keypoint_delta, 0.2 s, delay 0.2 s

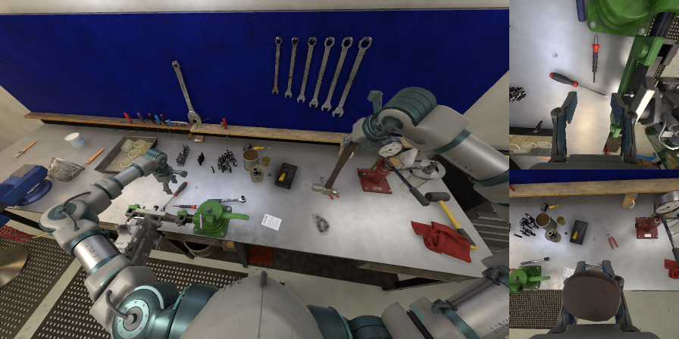R 298 376 414, 5 85 53, 99 1 -12, 29. L -448 721 491, -10 99 1, -7 0 -100, 57. Base. Head 8 50. Camera 947, -2 77 64, 100 3 0

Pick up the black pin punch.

R499498499529500497472499504 L500561499502500511502500492 B500500500
